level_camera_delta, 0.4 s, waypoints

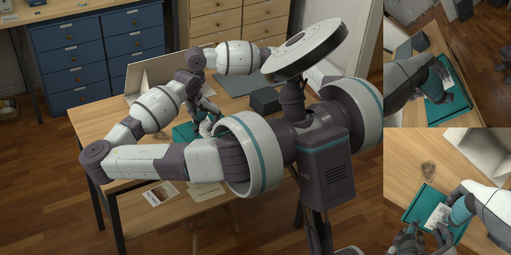R 7 1132 1504, 34 74 -58, -38 67 64, 20, tips 21 40 153, 30 81 154, 6 81 154. L 24 1143 1422, -20 97 -11, -83 -23 -50, 52, tips 21 -22 153, 30 -94 154, 6 -94 154. Base. Camera 2101, -2 62 78, 100 2 0

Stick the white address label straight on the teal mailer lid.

R499499503500499501496t500500500i500496501m500495500 L499503500499499500504t500500500i501497501m500495501 B500500500
